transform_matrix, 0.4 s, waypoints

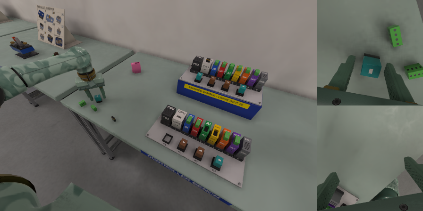R 452 -469 251, 0 0 -100, -70 -71 0, 110. L 491 499 32, -1 0 -100, -66 75 0, 50. Base. Head 22 47. Camera 158 30 481, 64 26 -73, 37 -93 0
right matrix: 0.709 -0.705 -0.001 0.452 -0.705 -0.709 0.004 -0.469 -0.003 -0.002 -1.000 0.251; gripper: 0.110
left matrix: -0.754 -0.657 -0.006 0.491 -0.657 0.754 0.000 0.499 0.004 0.004 -1.000 0.032; gripper: 0.050
base: 0.000 0.000 0.000
head: 0.381 0.813

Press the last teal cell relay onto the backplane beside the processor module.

left matrix: -0.751 -0.660 -0.005 0.491 -0.660 0.751 0.000 0.499 0.004 0.003 -1.000 0.028
